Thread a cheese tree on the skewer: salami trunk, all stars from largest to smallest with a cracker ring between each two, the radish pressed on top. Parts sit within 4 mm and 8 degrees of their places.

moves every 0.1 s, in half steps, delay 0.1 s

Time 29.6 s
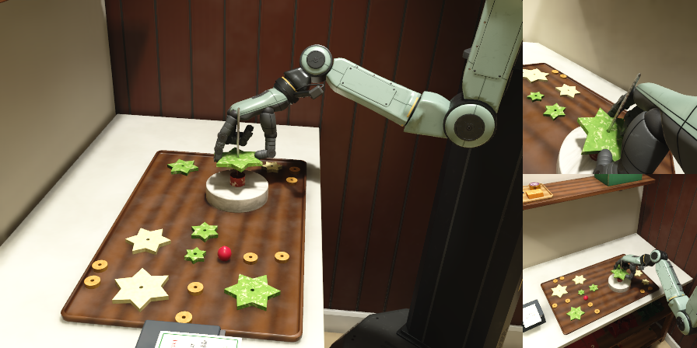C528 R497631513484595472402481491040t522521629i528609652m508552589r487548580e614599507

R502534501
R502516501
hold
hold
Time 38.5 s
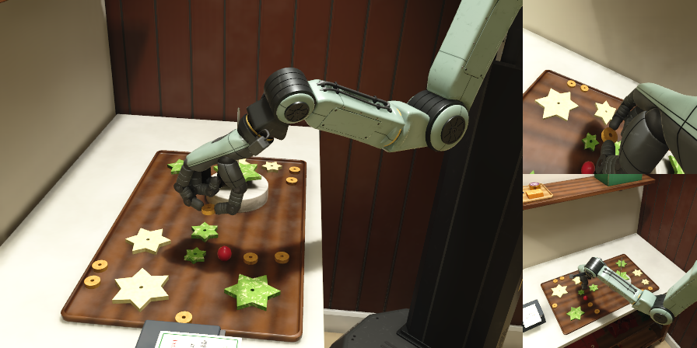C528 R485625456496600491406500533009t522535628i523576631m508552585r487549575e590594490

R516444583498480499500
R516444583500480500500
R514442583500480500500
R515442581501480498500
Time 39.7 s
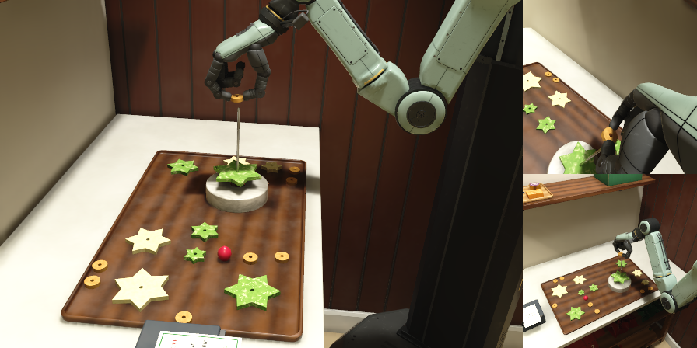C528 R494595512500600491400499493009t522535628i523575631m508552585r487549575e588594510

R504502521500498500500
R503502508
R501500503501500498500
hold
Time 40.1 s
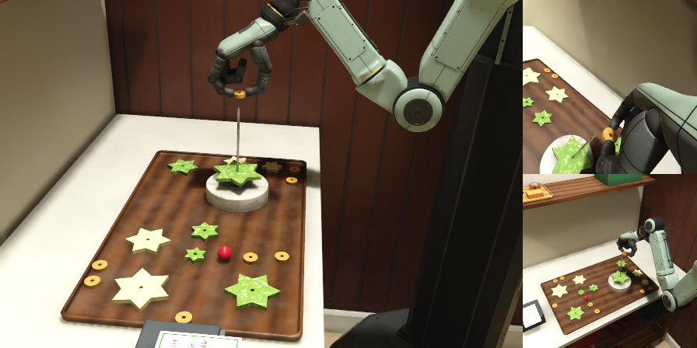C528 R495595516500600491400499491009t522535628i523575631m508552585r487549575e588594513

hold
hold
hold
R500502491
R500504485
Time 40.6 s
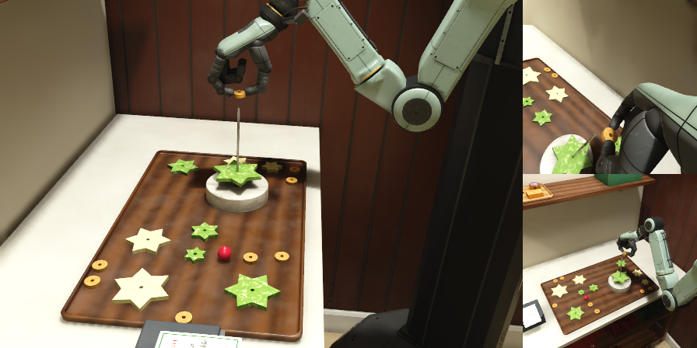C528 R494595516501600491400500492009t522535628i523575631m508552585r487549575e587594513

R499506482
R499508482
R499512487
R501514492
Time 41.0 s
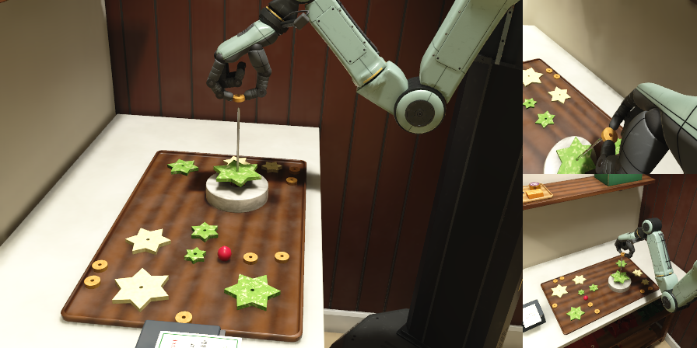C528 R494597512501600491400500492009t522535628i523575631m508552585r487549575e589594511

R501516498
R500520500
R500522500
R500526500499500502500
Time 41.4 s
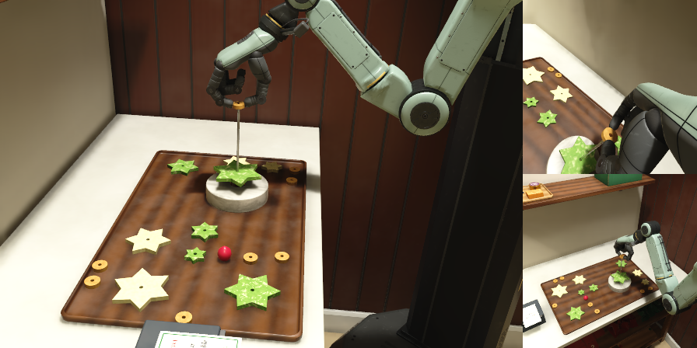C528 R494600512501600491400500492009t522535628i523575631m508552585r487549575e591595511

R499532502493500501500
R501542503483500499500
R501552503477500499500
R498562504475500498500
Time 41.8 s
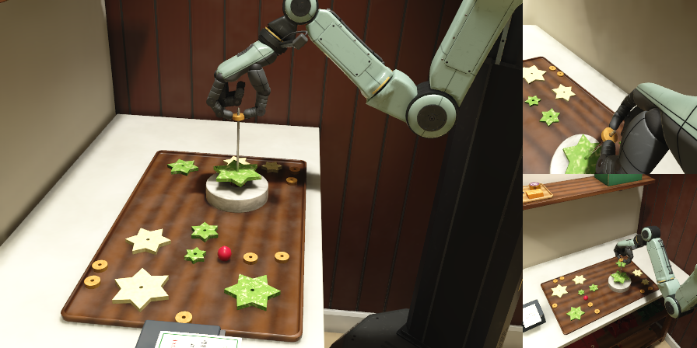C528 R494607512501599485400500491009t522535628i524575631m508552585r487549575e595596511

R498574504483500499500
R500584500i500498499
R501584498
R500576500
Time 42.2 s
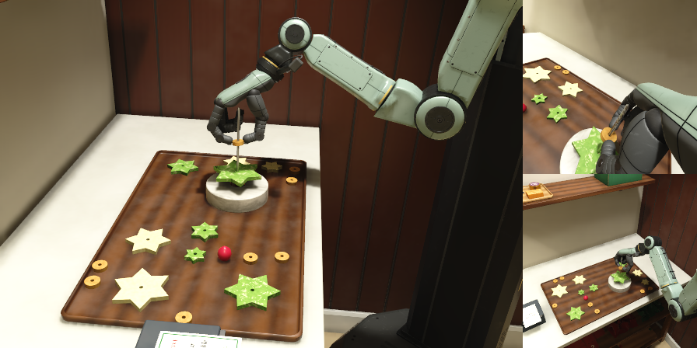C528 R494623512502596473400500491009t522535628i524575631m508552585r487549575e600597511

R500556500
R500536500t500501500
R502518501
Rt500502502i500498501m500500505r500499504
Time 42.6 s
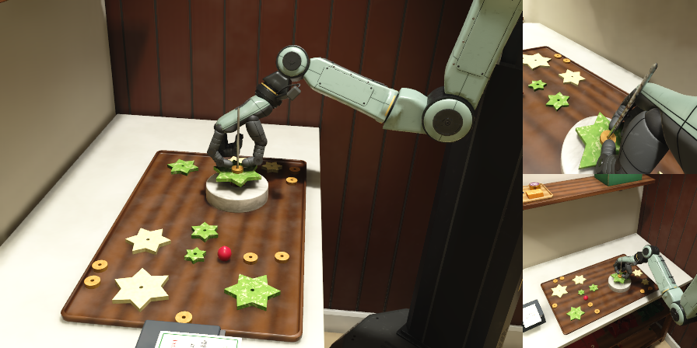C528 R494636512502596473400499491007t522536627i524573630m508552585r487549575e603598510

Rt500503502i500497501
Ri500496501
R501506498t499497502i499506501
R501502498t499491501i498512500
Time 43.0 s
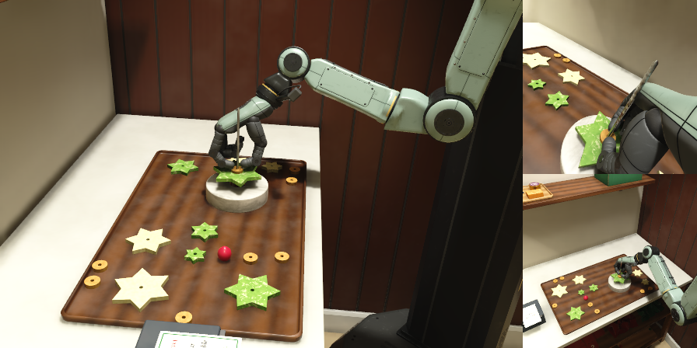C528 R494636512501596473400499492001t523540628i524570630m508552590r487548579e604598510

R500496500t499487501i498517500
R500494500t500485500i498518500
R500490500t500486501i499510500
R501480503t500493500i500503500
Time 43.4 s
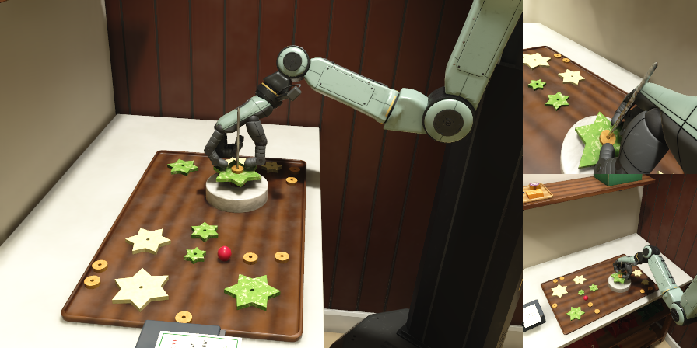C528 R494635512502596473400500492022t522528628i522587630m508552590r487548579e604598510

R499470506t500498500i500499500
R499468513
R500472515t500501500
R499478513
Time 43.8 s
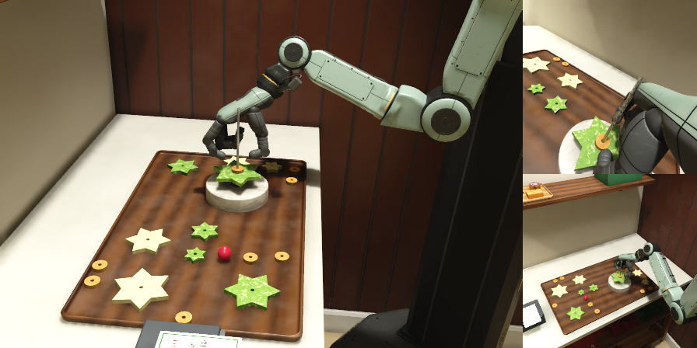C528 R494630513502596473400499492030t522522628i522590630m508552590r487548579e602597510

R499486508
hold
hold
hold
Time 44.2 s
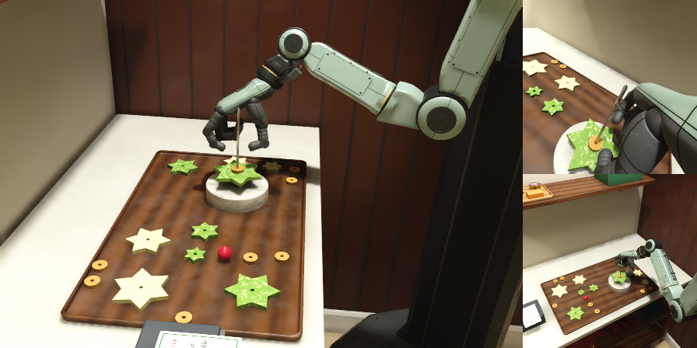C528 R494627515502596473400500491030t522522628i522590630m508552590r487548579e601597511

hold
R500486500
R500472500
R500474500
R500484500
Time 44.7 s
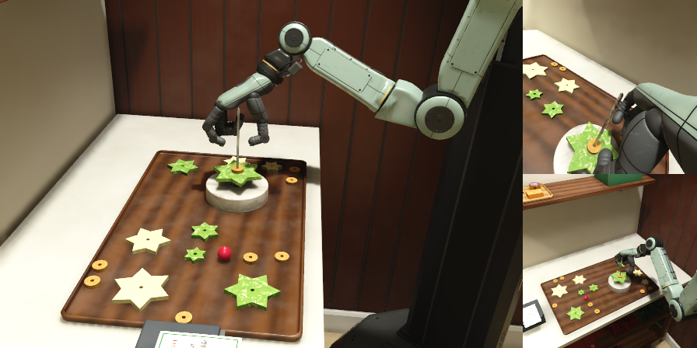C528 R494623515502596473400499492030t522522628i522590630m508552590r487548579e600597511

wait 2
R500500500
hold
Ri504495503
hold
